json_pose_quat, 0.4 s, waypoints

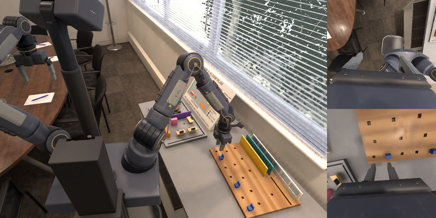R 162 -573 105, 1 0 -100, -99 -13 -1, 34. L 277 270 514, 0 0 -100, 0 -100 0, 110. Base. Camera -568 -225 958, 79 -5 -62, -8 -100 -2
{"right": {"position": [0.162, -0.573, 0.105], "rotation": [0.003, -0.750, 0.661, -0.002], "gripper": 0.034}, "left": {"position": [0.277, 0.270, 0.514], "rotation": [0.000, -1.000, 0.000, 0.001], "gripper": 0.110}, "base": [0.000, 0.000, 0.000]}

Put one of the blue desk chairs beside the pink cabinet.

{"right": {"position": [0.137, -0.586, 0.079], "rotation": [0.001, -0.753, 0.658, -0.001]}, "left": {"position": [0.277, 0.270, 0.513], "rotation": [0.000, -1.000, 0.000, 0.000]}, "base": [0.000, -0.001, 0.000]}
